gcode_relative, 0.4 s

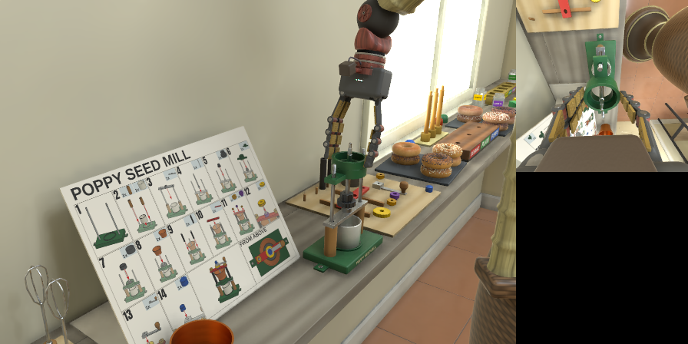R 266 399 227, -22 17 -96, -59 -81 0, 72. Base. Camera -708 540 564, 93 5 -36, 5 -100 -1

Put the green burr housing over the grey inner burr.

G91 G1 X-0.2 Y0.1 Z-66.1 A0.0 B0.0 C0.0 S62.7
